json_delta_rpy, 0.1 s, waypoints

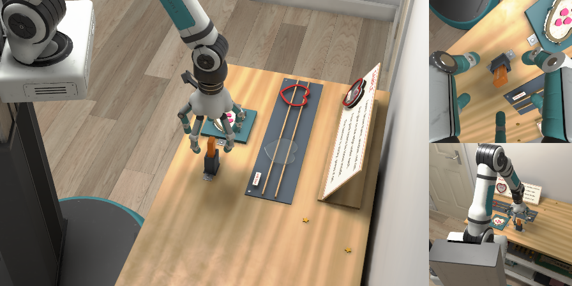R 461 -139 125, 0 0 -100, 94 -33 0, 106, tips 0 -60 147, 59 -19 147, 36 49 147, -36 50 147, -58 -19 147. Base. Camera 409 -1326 1273, 4 71 -70, 100 -6 -1

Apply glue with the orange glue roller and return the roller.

{"arm": {"position": {"x": 0.7, "y": -0.6, "z": -11.9}, "rotation": {"roll": 0.0, "pitch": -0.1, "yaw": 0.0}, "grip": 0.62, "thumb": {"thumb_x": 0.0, "thumb_y": 3.0, "thumb_z": 0.0}, "index": {"index_x": -5.0, "index_y": 1.0, "index_z": 0.0}, "middle": {"middle_x": -3.0, "middle_y": -4.0, "middle_z": 0.0}, "ring": {"ring_x": 3.0, "ring_y": -4.0, "ring_z": 0.0}, "little": {"little_x": 4.0, "little_y": 2.0, "little_z": 0.0}}, "base": {"forward": 0.4, "left": 0.1, "turn_left": 0.0}}
